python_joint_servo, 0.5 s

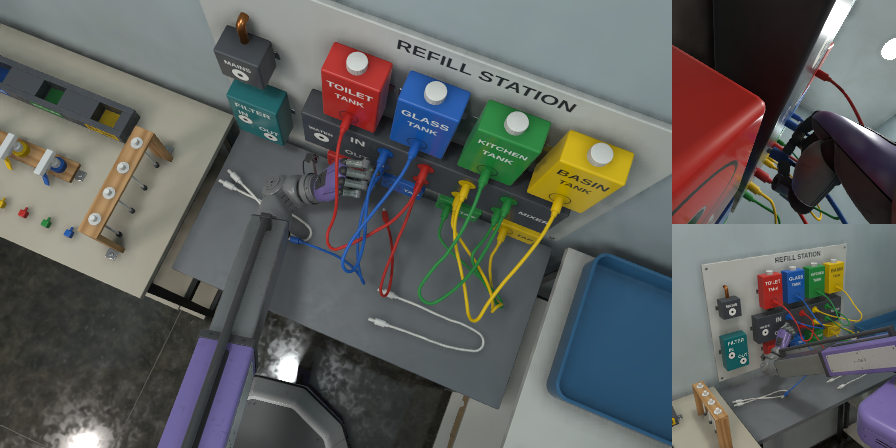R joints -2 63 251 -125 -99 110, 749 -171 985, 10 -99 -3, 10 -2 100, 0, tips 16 37 104, 19 58 104, 7 32 70, -8 28 64, -17 31 56. Torso joints 709. Base. Camera 377 -174 2017, 25 6 -97, 23 -97 -1
arm.servo_j([-0.041, 1.106, 0.251, -2.180, -1.734, 1.912])
arm.gripper.move(0.000)
arm.move_thumb(0.016, 0.037, 0.104)
arm.move_index(0.019, 0.058, 0.104)
arm.move_middle(0.007, 0.032, 0.070)
arm.move_ring(-0.008, 0.028, 0.064)
arm.move_little(-0.017, 0.031, 0.056)
torso.move(0.709)
base.move(0.000, 0.000, 0.000)

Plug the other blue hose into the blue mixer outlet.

arm.servo_j([-0.039, 1.107, 0.254, -2.181, -1.732, 1.911])
arm.move_thumb(0.016, 0.036, 0.105)
arm.move_index(0.019, 0.059, 0.104)
arm.move_middle(0.007, 0.032, 0.071)
arm.move_ring(-0.008, 0.029, 0.064)
arm.move_little(-0.016, 0.031, 0.057)
